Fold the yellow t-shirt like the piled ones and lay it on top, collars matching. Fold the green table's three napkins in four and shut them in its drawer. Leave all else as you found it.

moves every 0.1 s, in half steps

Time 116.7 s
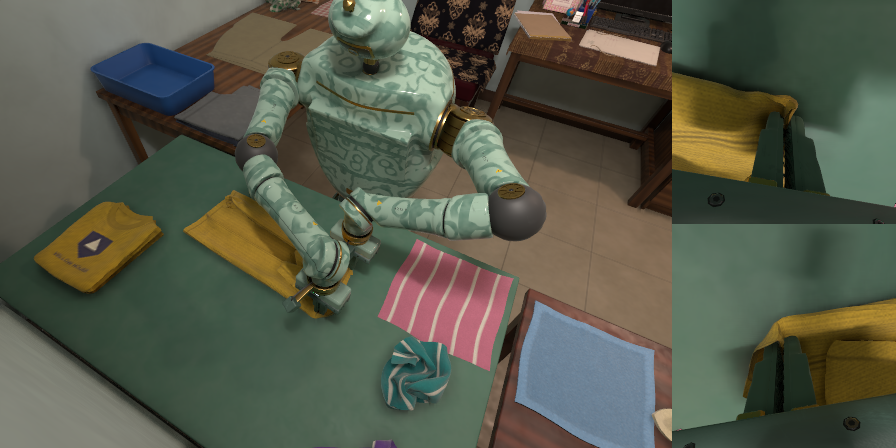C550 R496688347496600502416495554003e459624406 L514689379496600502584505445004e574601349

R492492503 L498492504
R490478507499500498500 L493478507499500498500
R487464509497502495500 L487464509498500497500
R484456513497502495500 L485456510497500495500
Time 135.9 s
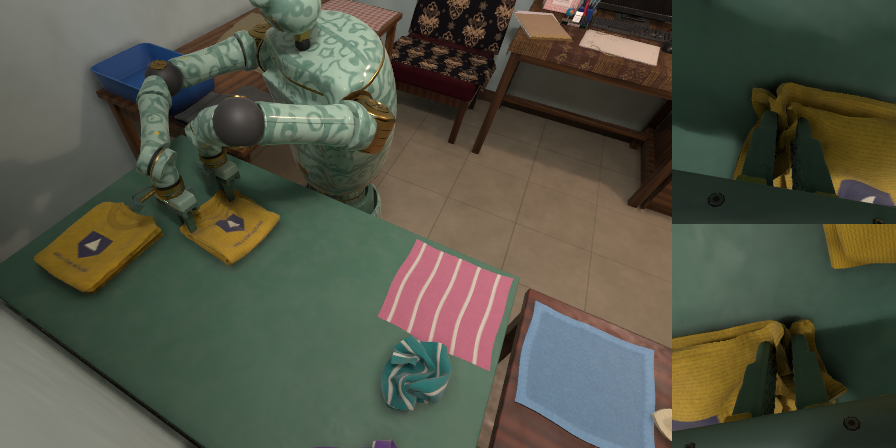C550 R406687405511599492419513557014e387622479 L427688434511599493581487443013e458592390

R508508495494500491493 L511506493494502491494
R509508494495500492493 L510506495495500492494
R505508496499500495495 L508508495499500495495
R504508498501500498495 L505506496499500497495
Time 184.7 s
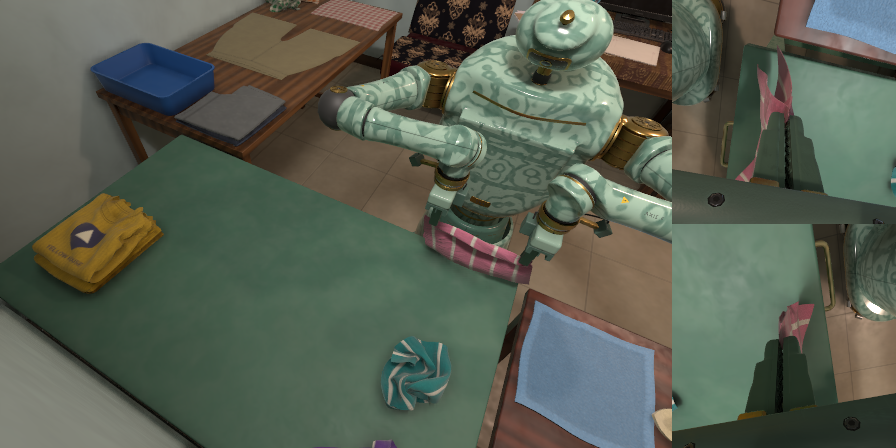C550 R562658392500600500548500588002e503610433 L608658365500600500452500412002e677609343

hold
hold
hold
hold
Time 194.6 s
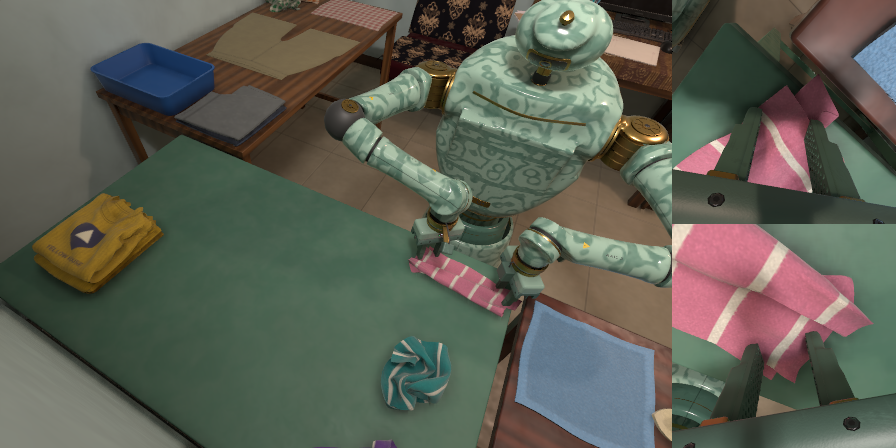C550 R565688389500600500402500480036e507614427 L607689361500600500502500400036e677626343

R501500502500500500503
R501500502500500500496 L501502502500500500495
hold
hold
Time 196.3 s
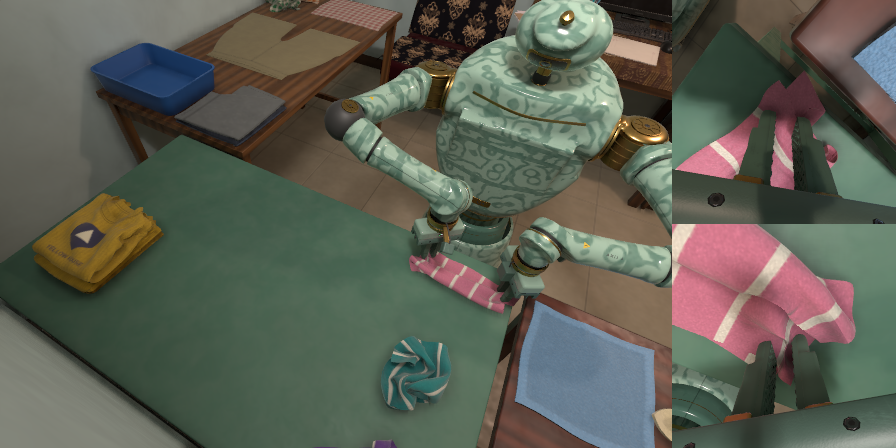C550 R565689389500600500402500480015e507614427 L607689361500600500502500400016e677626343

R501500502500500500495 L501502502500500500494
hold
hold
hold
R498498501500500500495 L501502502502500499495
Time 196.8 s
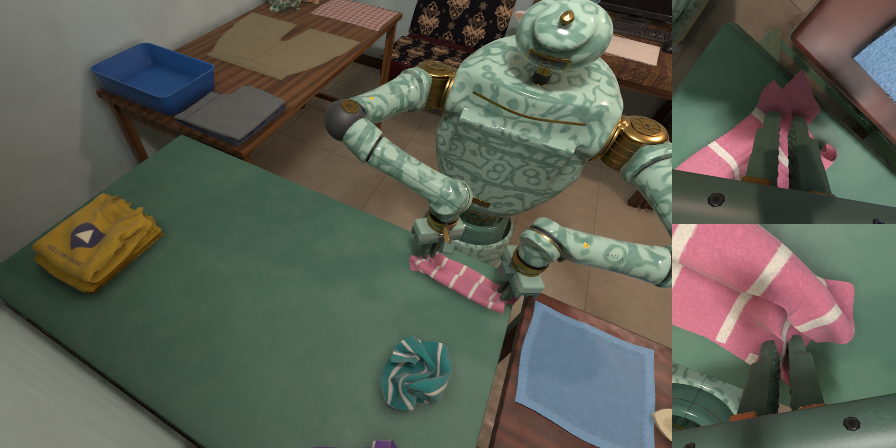C550 R565689389500600500402500480010e507614427 L607689361500600499502499400009e677626343

R498498501500500500495 L501502502502500499495
R500500500
hold
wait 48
R500492500 L501496502
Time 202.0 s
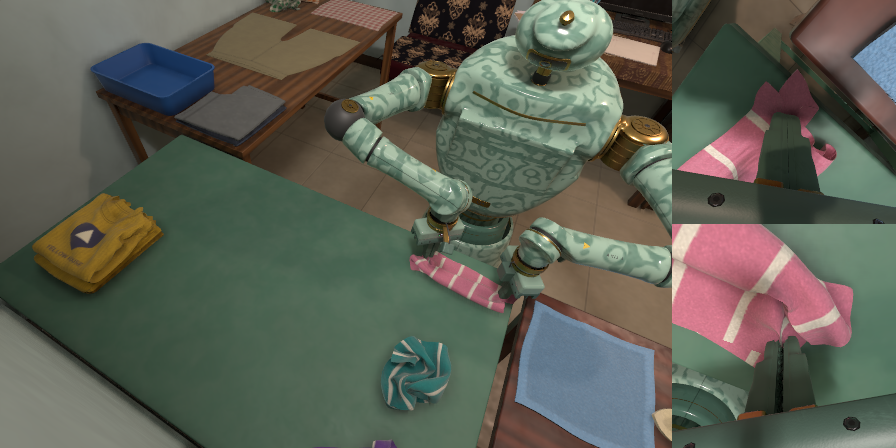C550 R565689389500600500402500480002e507614427 L607689361500600500502500400000e677626343

R500482500 L500484500
R499470498 L498470497
R497462495 L497460495
R494456492 L494456492
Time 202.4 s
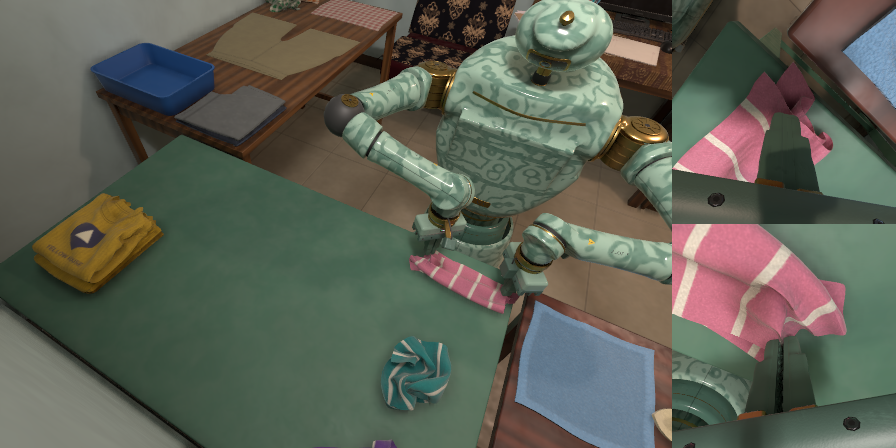C550 R564683389500600500402500480002e507610428 L607684360500600500502500400000e677623343

R494454487 L492454488
R495462489 L494462492
L498480497
hold
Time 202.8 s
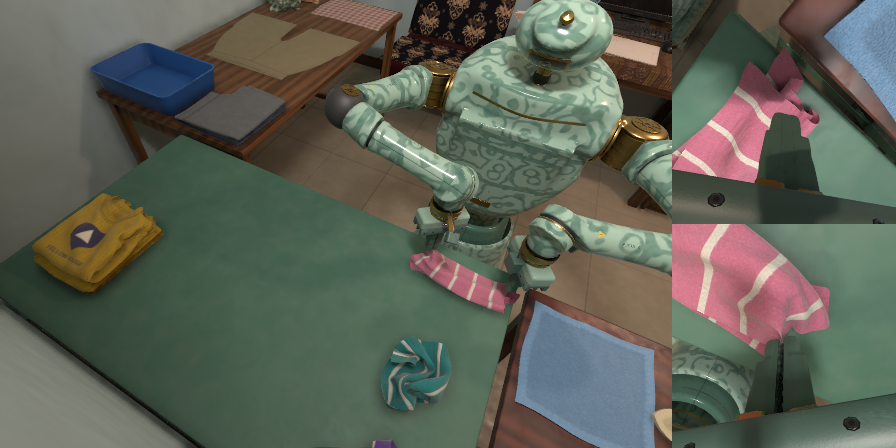C550 R563676387500600500402500480002e507606428 L606676358500600500502500400000e676618343

hold
hold
L501506512500486500520e498508501
L498514523500472500540
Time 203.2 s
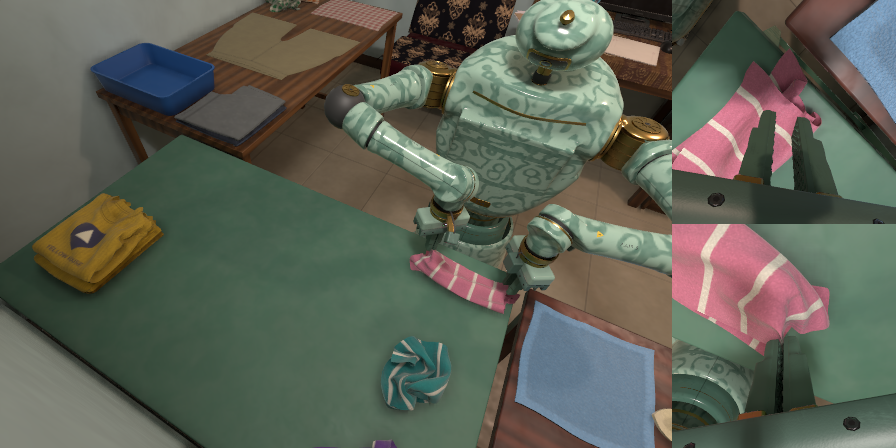C550 R563676387500600500402500480002e507606428 L606677360500600500509500400031e676618343

L495524529498466501529
L495532529498468501500
L496536522498478501500
L497536514497490499500
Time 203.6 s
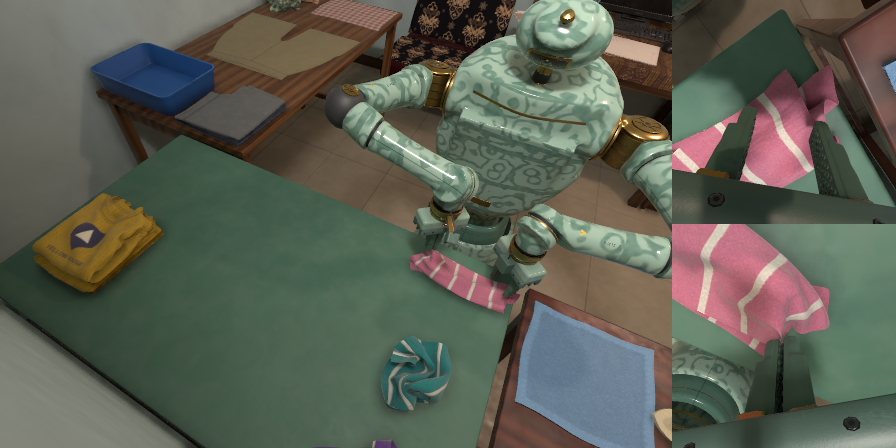C550 R563676387500600500402500480002e507606428 L605684365500600499528499404044e673621343

L498534508
L499530503
L501518502
hold
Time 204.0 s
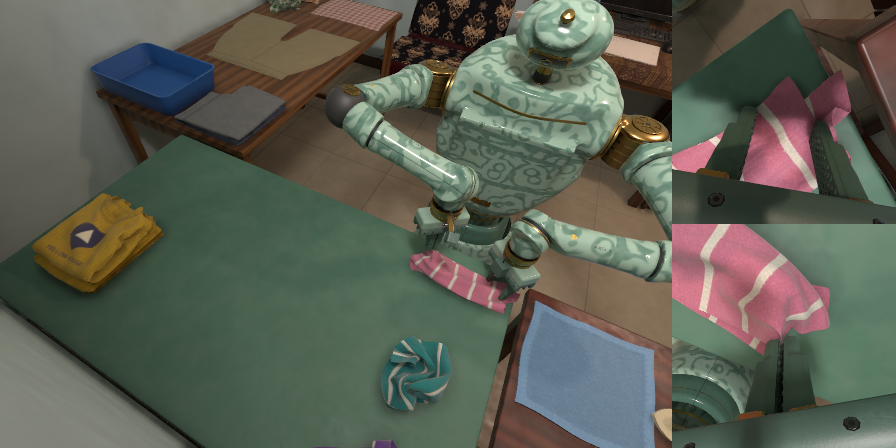C550 R563676387500600500402500480002e507606428 L604689365500600498528498404044e672624343

hold
L501504502500500500492
hold
hold
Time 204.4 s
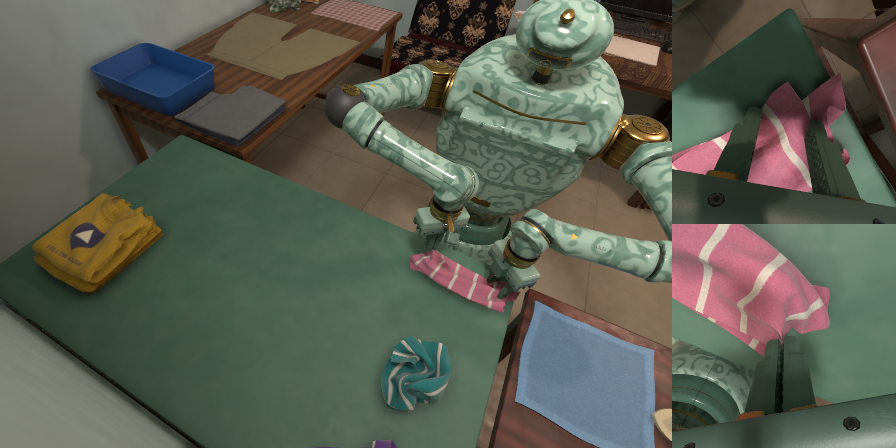C550 R563676387500600500402500480002e507606428 L604689365500600498528498404037e672624343

hold
L503504501502500499495
hold
hold
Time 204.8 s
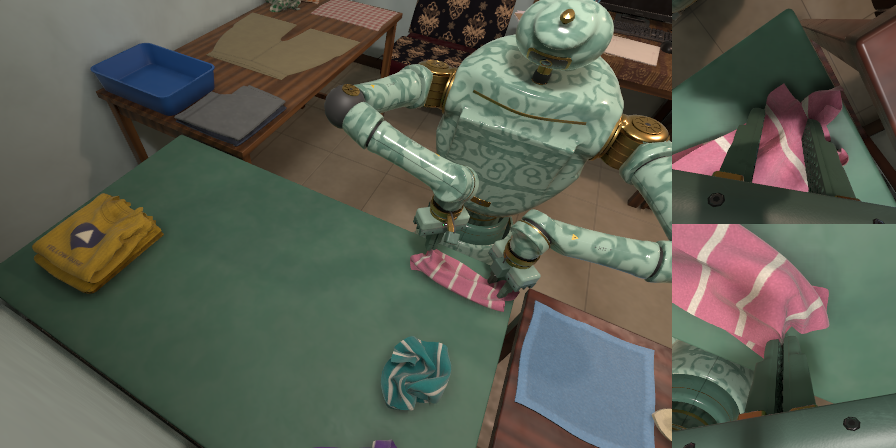C550 R563676387500600500402500480002e507606429 L604689365500600498528499404032e672624343

L501504502499500498494
hold
hold
hold
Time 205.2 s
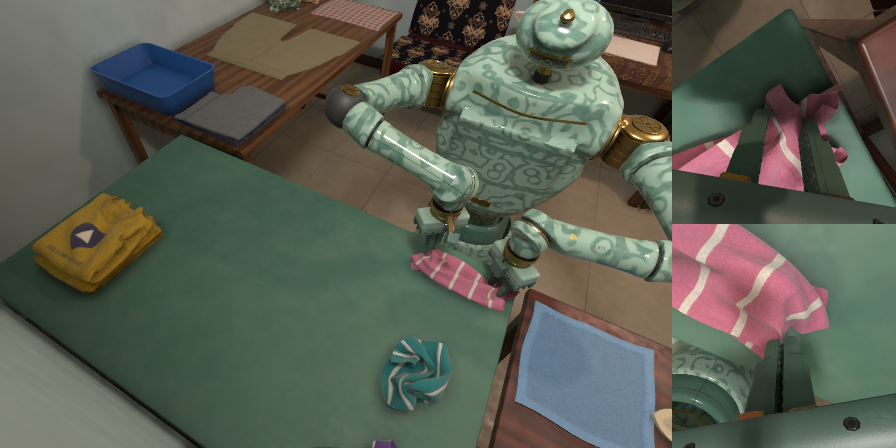C550 R563676387500600500402500480002e507606428 L604689365501600498528498404027e672624343

L501504502500500500494
hold
hold
hold
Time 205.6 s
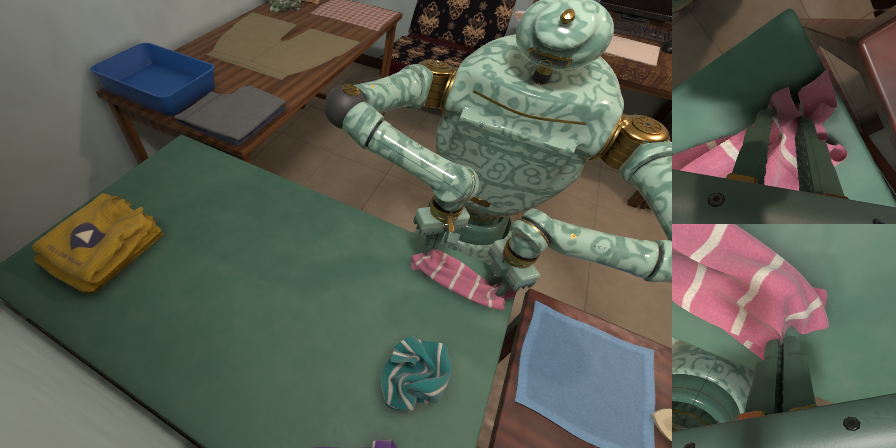C550 R563676387500600500402500480002e507606428 L604689365500600497528497404021e672624343

L503504501502500499494
hold
hold
hold
L501504502500500500494
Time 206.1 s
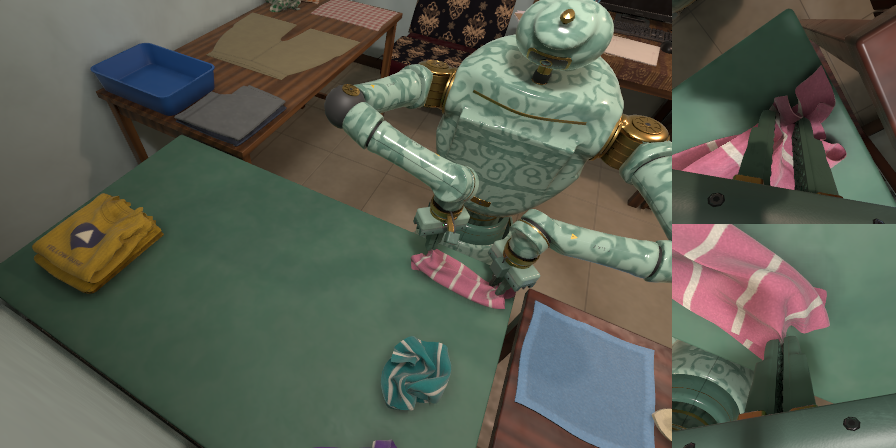C550 R563676387500600500402500480002e507606429 L604689365501600498528498404016e672624343

hold
hold
hold
L501504502502500499495
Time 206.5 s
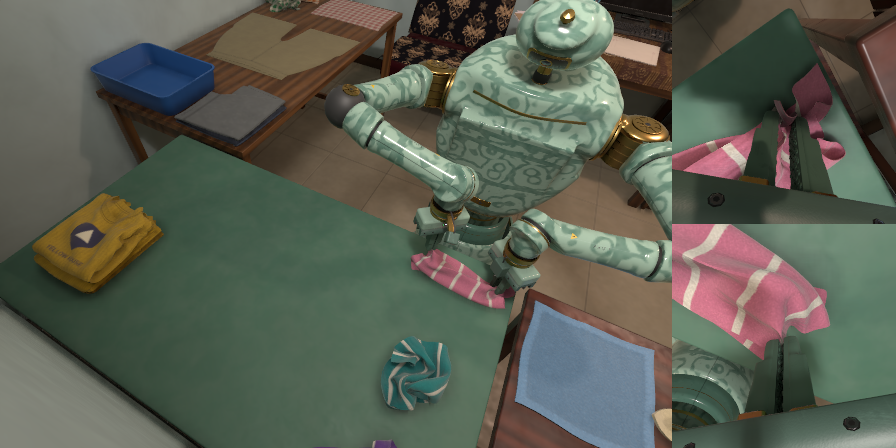C550 R563676387500600500402500480002e507606428 L604689365500600498528498404004e672624343

L501504502502500499495
hold
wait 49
L502498499
L502488499
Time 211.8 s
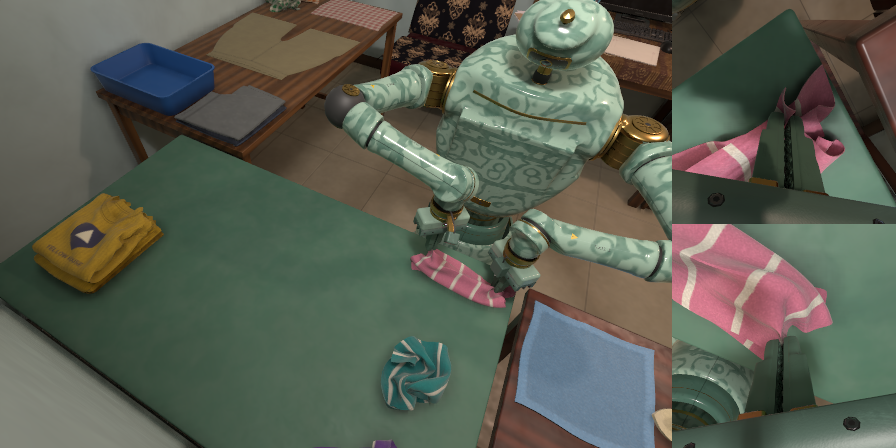C550 R563676387500600500402500480002e507606429 L605688365501600498529498404003e672624343

L501474497
L497462495500500500495
L496454493
L494450492
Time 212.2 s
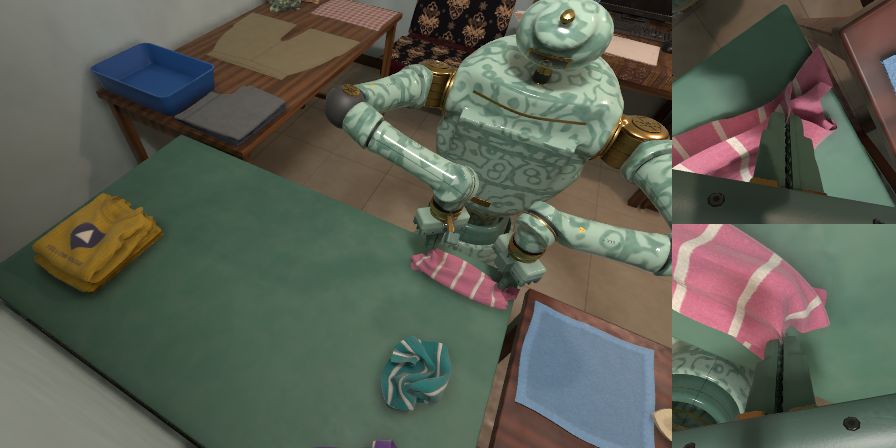C550 R563676387500600500402500480002e507606429 L604681364501600498528498404002e672619343

L496458493
L498478497
hold
hold
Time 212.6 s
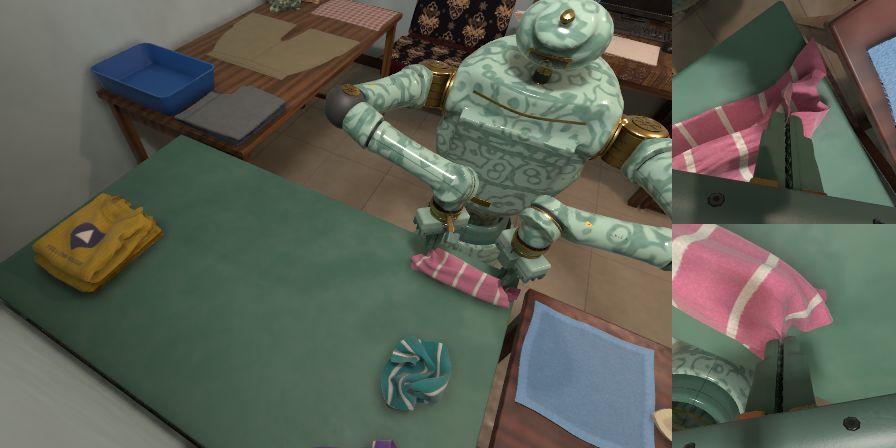C550 R563676387500600500402500480002e507606429 L603676363501600498528498404002e672615343

hold
R496484498 L497486499
R492470496 L495472496
R489460495500498500500 L492460496501500502500
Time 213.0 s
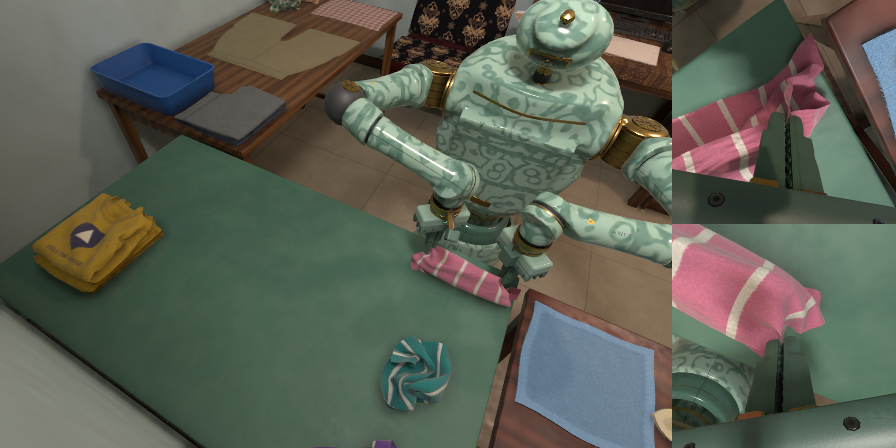C550 R562672386500600500402500480002e507604429 L603673362501600498528498404002e672613343

R489456498 L491454497
R488450496500498500500 L491448497
R489446498 L490446499
R488442501501498502500 L489442502502500499500
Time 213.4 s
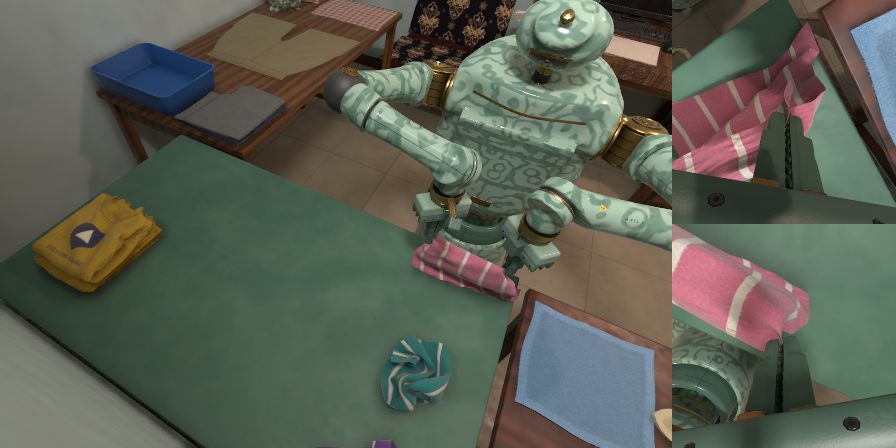C550 R560661385501600500402500478002e506599432 L600662362500600499528499404002e671606344

R488440501501496502500 L491440504
R489438505 L492436506
R489438509 L491436508501500502500e494464509
R492436513 L493436512e492466510
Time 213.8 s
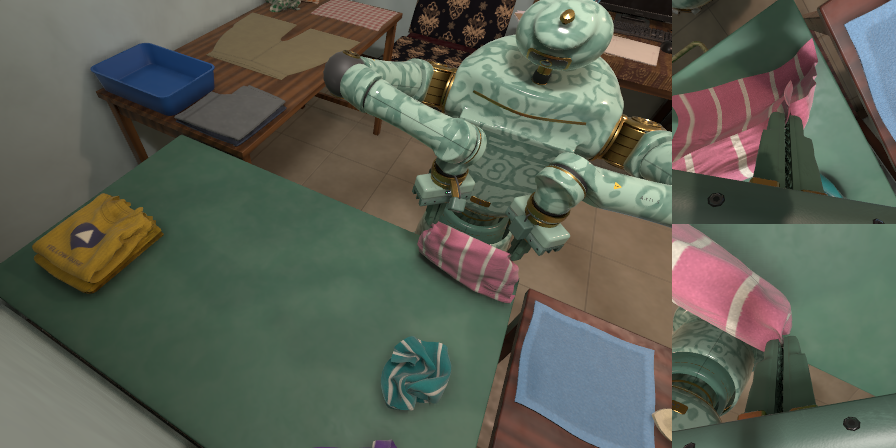C550 R557649386500600500403500477002e506591436 L598649363500600500528500404002e669598345

R493436514 L494436516
R494436516 L495436518
R495438518 L496438519
R495442518 L497442517
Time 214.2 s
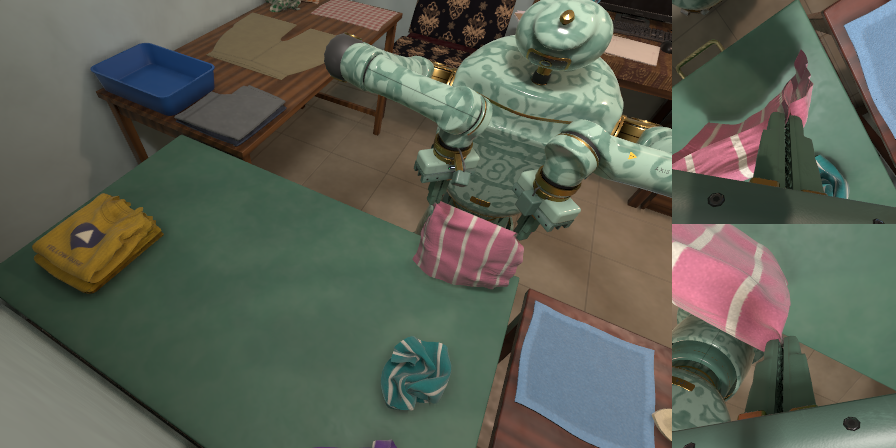C550 R556635390500600500403500477002e506585441 L597636367500600500528500404002e668589349

R495446518 L497444517
R496450515 L496450515
R496454515 L498454516
R497460514 L499460513
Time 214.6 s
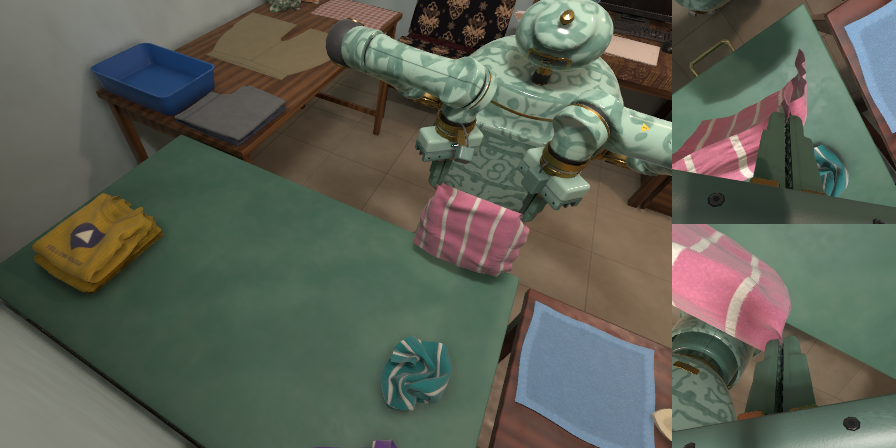C550 R555625393500600500403500476002e507579445 L597625370500600500528500404002e667581352

R499468513 L499466510
R500482507 L500480507
R499492503
hold
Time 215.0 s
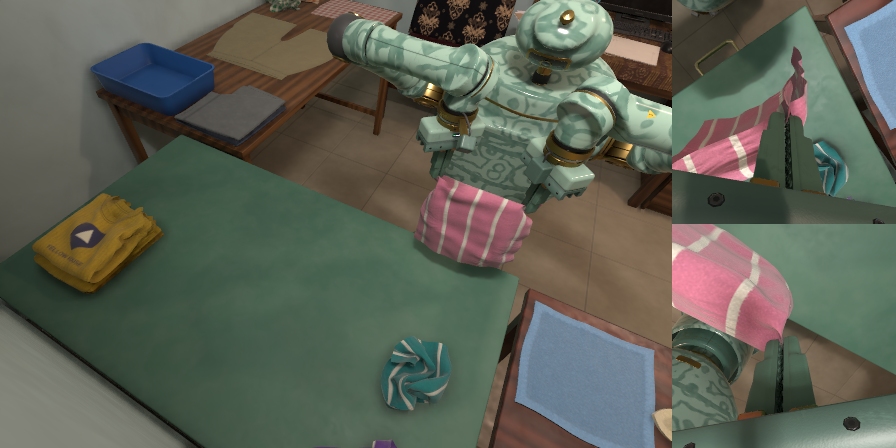C550 R555622394500600500403500476002e508577447 L596622371500600500528500404002e666578354

hold
hold
hold
hold
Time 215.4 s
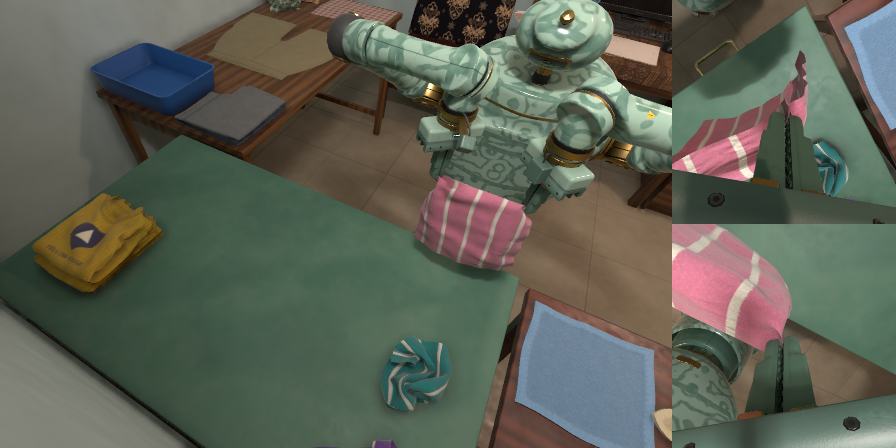C550 R555622394500600500403500477002e508577447 L596622371500600500528500404002e666578354

hold
hold
hold
hold
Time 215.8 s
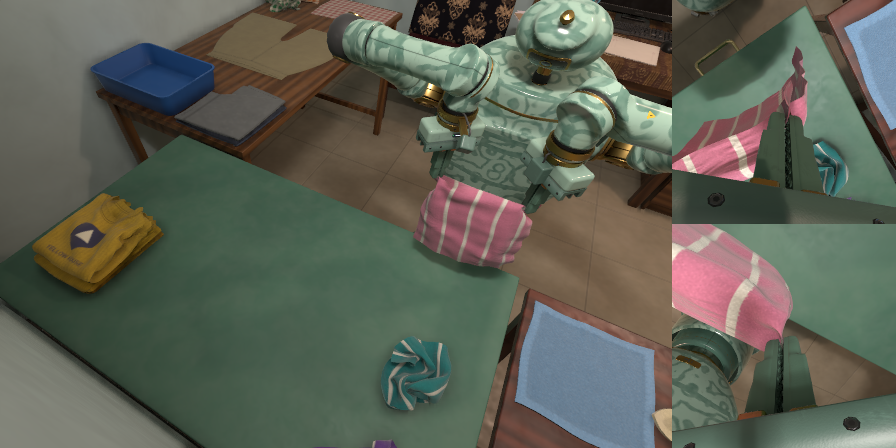C550 R555622394500600500403500477002e508577447 L596622371500600500528500404002e666578354

hold
hold
hold
hold
hold
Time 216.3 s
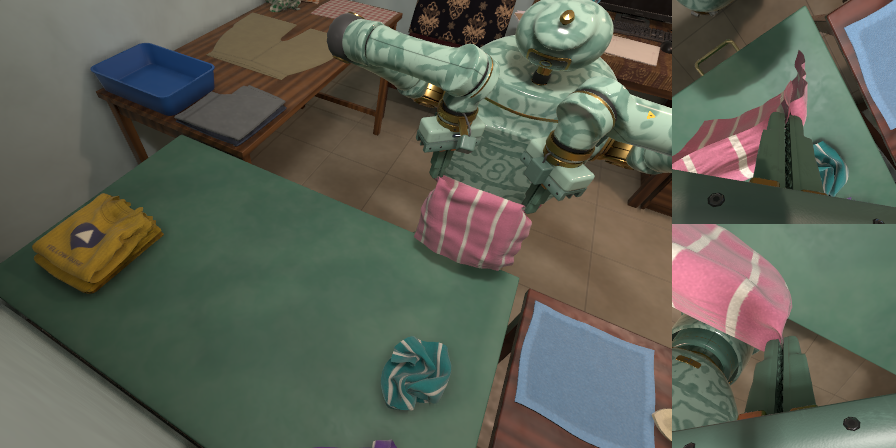C550 R555622394500600500403500477002e508577447 L596622371500600500528500404002e666578354

hold
hold
hold
hold
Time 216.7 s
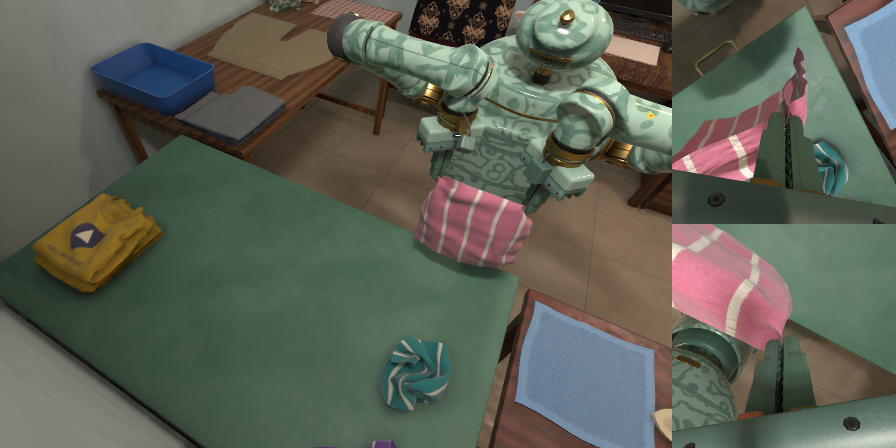C550 R555622394500600500403500477002e508577447 L596622371500600500528500404002e666578354

hold
R502510503 L503510505
R504522507 L504520507
R503530508 L504528507
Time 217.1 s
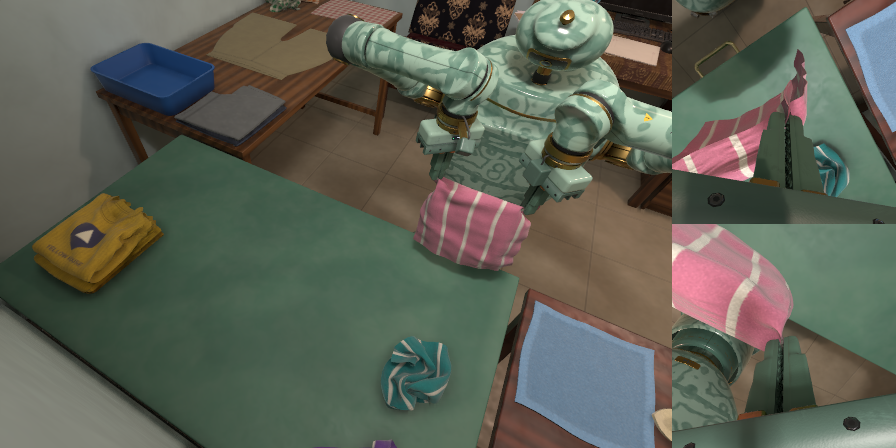C550 R555624394500600500403500476002e507578446 L597624371500600500528500404002e666579353

R502532506 L504532507
R502534503 L503536505
R501538502 L501538502
R499542498 L500542500
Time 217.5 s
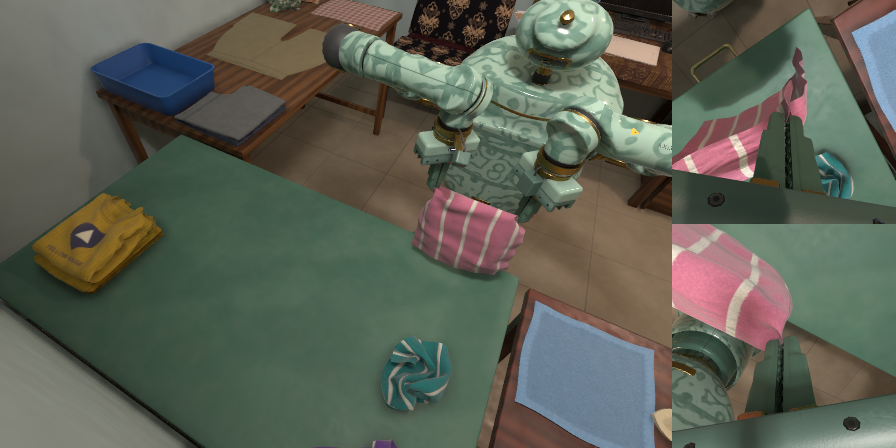C550 R556632395500600500403500477002e505582445 L597632372500600500528500404002e666583351

R498544497 L498544497e494534484
R493542490 L495542489e493538483
R490538481 L490538481
R483532471 L485532469
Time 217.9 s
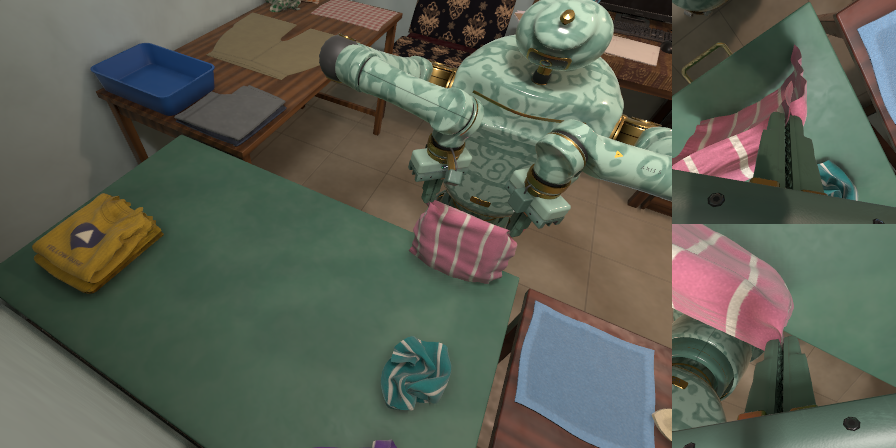C550 R554641392500600500403500477002e504587443 L596641370500600500528500404002e665590348

R478528464 L480528463
R478528459 L478528459
R479530461 L479530461
R480534463 L482534462
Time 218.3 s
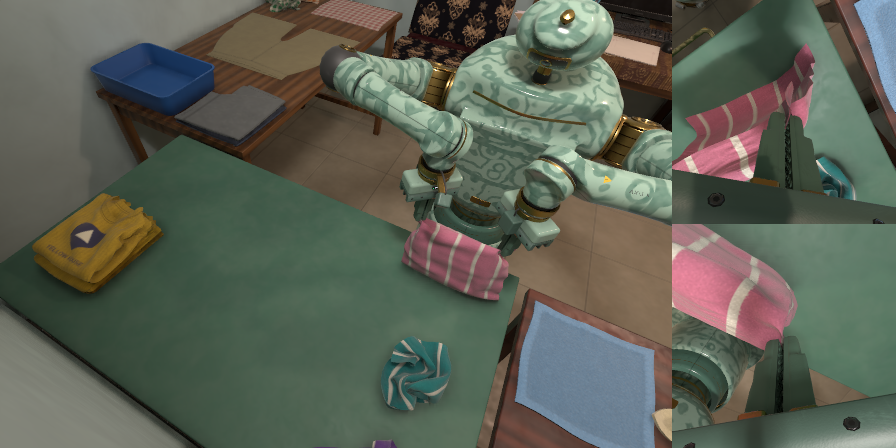C550 R550647384500600501403501477002e504591439 L591647362500600501528501404002e662596346

R482536466 L481536464
R482536469 L483536468
R482536469 L483536468
R482534469 L483534468
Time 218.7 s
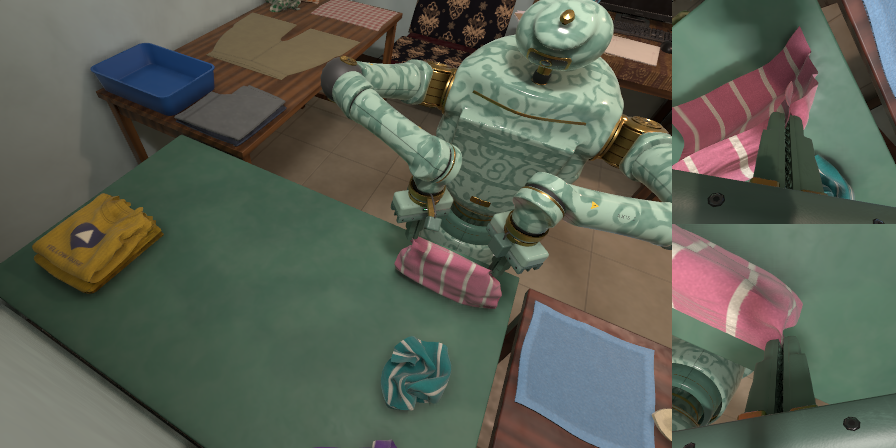C550 R546655377500600501403501477002e505595435 L587655354500600501528501404002e659603345

R483534468 L483534468
R483532471 L485532469
R484532472 L485532469
R485530474 L487530473
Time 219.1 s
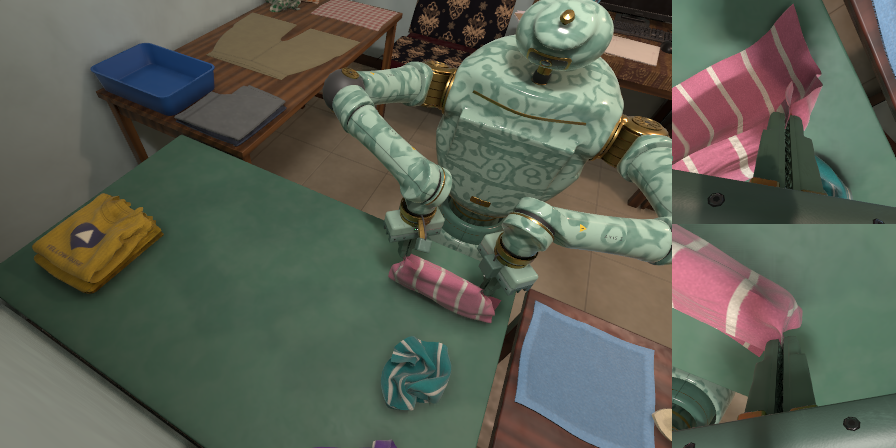C550 R542662370500600501403501477002e506599432 L584662347500600501528501404002e656609345

R487530477 L487530477
R491528482 L491528482
R494528487 L493526486
R494526492 L496526491
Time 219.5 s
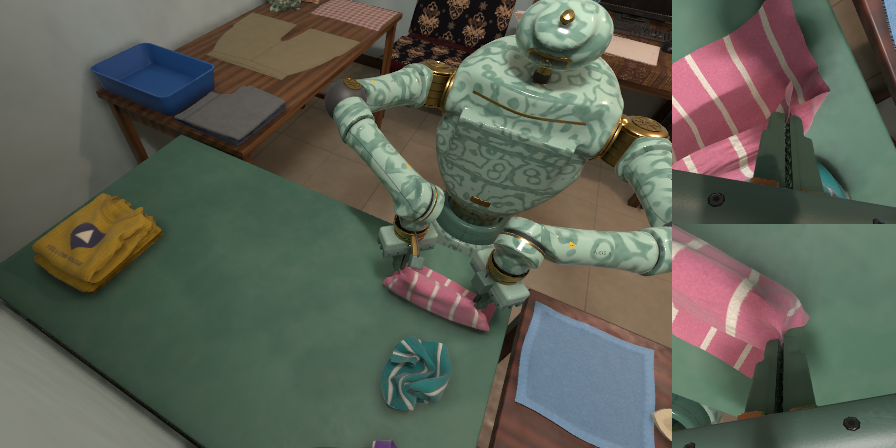C550 R540669366500600501403501477002e507603429 L581669343500600501528501404002e654614345

R497524495 L498524494
R498512497 L499514498
R500504500
L501498502
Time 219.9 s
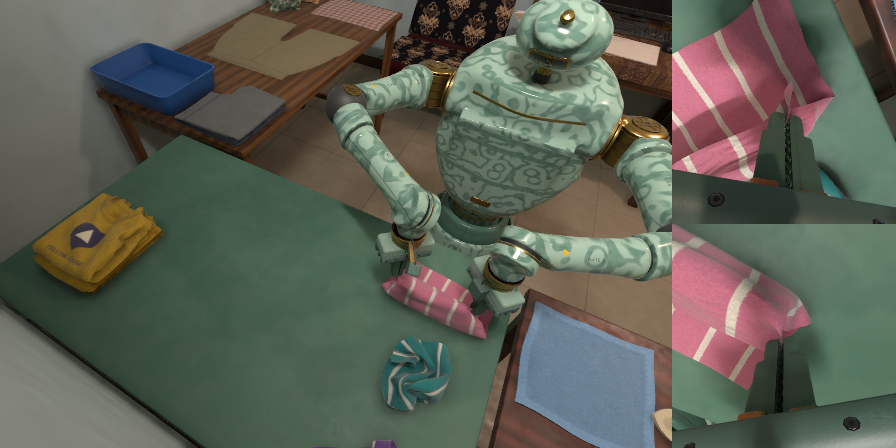C550 R539672365500600500403500477002e508605428 L581672342500600500528500404002e654616345

L501498502499500498500
hold
hold
R508500509500502500500 L509500506500504500500
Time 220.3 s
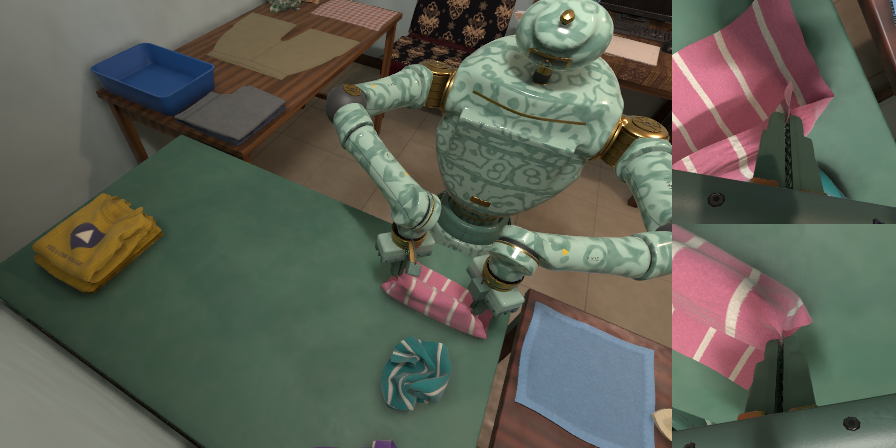C550 R539672365500600500403500477002e508605428 L581672342500600500528500404002e653616345

R517502515500504500500 L518502512500506500500
R523504521500506500500 L523506516500506500500
R526506521500508500500 L524508518500506500500
R528510524 L526512521
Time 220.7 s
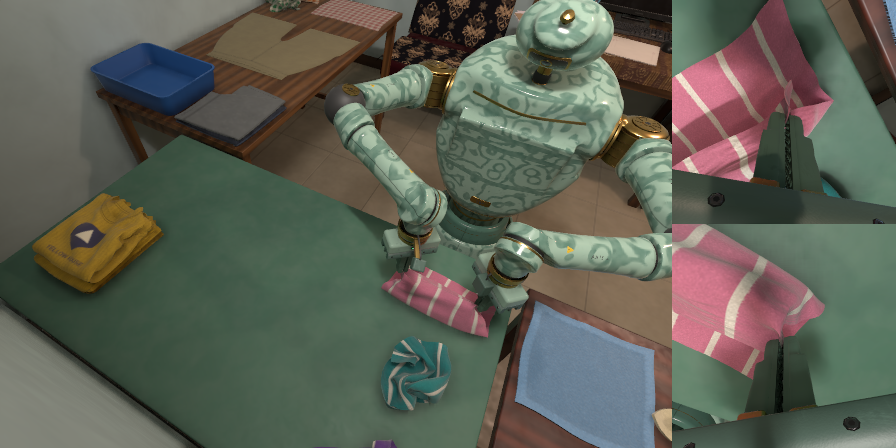C550 R544673369500600500402500481002e507606429 L585674345500600500524500403002e657616344

R528514527 L526516521500502500500
R528520527 L524522522
R528524527500500500500 L523524523
R525526527 L522526522
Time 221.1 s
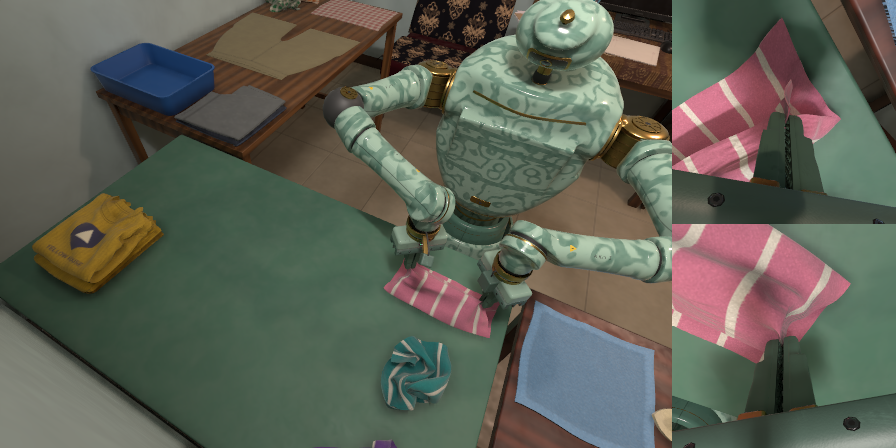C550 R549678374500600500402500482002e506608429 L590678350500600500523500403002e662619343

R523526523 L519526518
R519526521 L515528516
R518526519 L514526514
R514524517 L512522511
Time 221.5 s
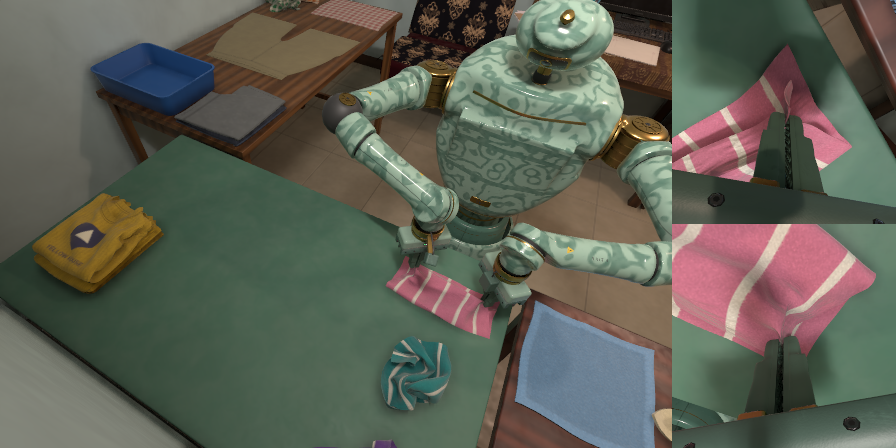C550 R553683378500600500402500482002e506612429 L593684353500600500523500403002e665622343

R511520512 L509518511
R506512508 L504512507
hold
hold
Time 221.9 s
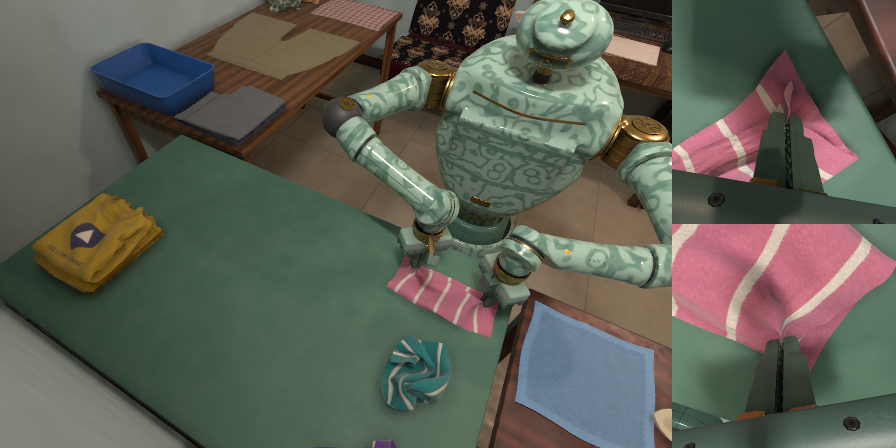C550 R555686380500600500402500482002e506613429 L594687354500600500523500403002e666624343

hold
R501506502 L500506500
R501512502500500500511 L503514501500500500511
R497510502 L506512501e506516501
R493502504500500500514 L510502501500500500520
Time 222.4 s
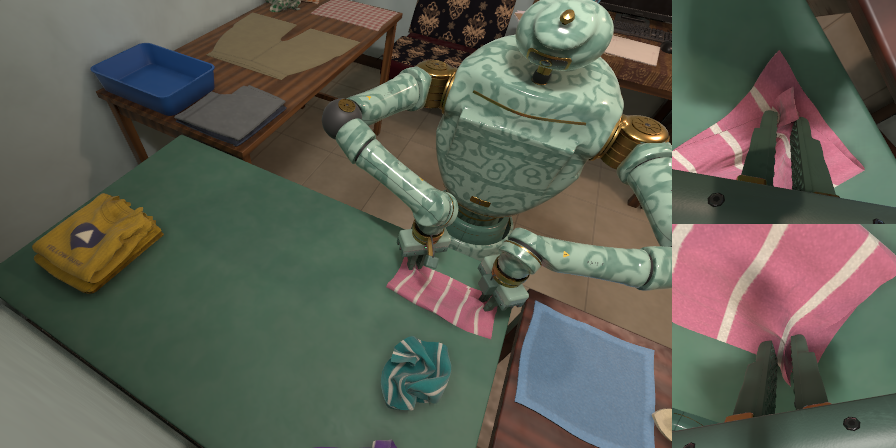C550 R554688380500600500402500482013e506614429 L595689354500600500523500403013e666626343

R492500506 L510498501
R492500506500500500510 L510498501500500500510
R492500506 L512500499
R493498507500500500510 L512498499500500500510
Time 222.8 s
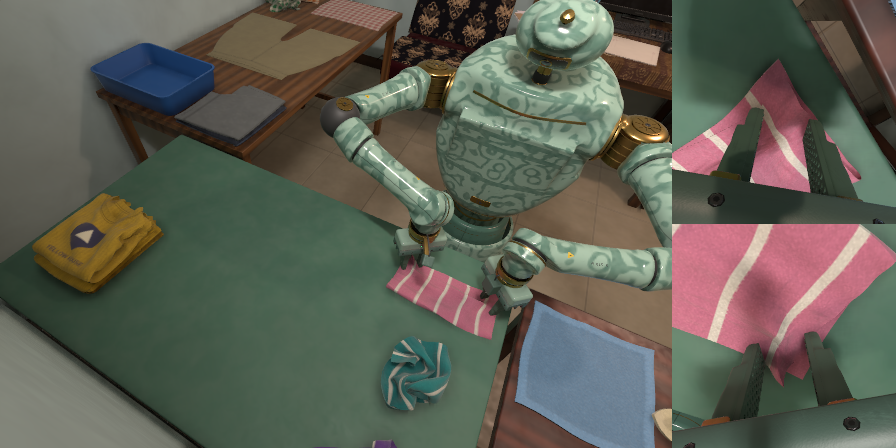C550 R553688381500600500402500482034e505614430 L597689354500600500523500403034e668626343

R494498506 L510498501
R493496504 L510498501
R495486503 L507488500
R499470503 L503470501
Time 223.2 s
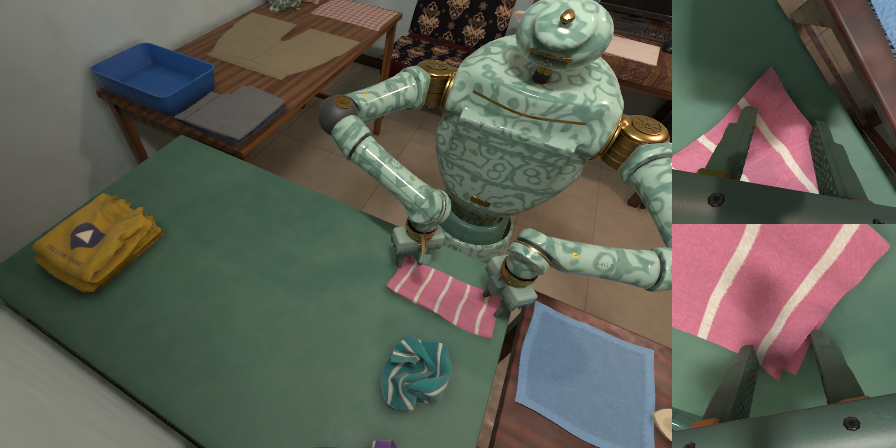C550 R551687382500600501402500482044e504614432 L599688354500600500523500403044e670625343

R500436500 L500434500
R500412500 L500410500
R501434502 L501434502
R501474502 L499474503
